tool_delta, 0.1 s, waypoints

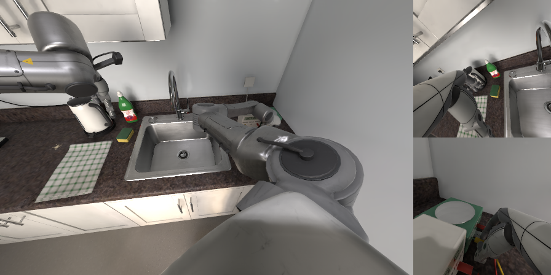R 392 594 669, 1 92 38, 99 -5 10, 0, tips 18 40 122, 19 61 123, 7 48 67, -11 47 60. L -340 275 415, 0 100 0, 64 0 -77, 104, tips 9 10 133, 25 -112 135, 6 -113 135, -11 -113 131. Base. Camera 628, 0 73 69, 100 0 0

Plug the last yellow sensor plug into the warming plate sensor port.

R499500501501501499501t502510496i502491495m500500500r500500500 L500500500500500500500 B500500500
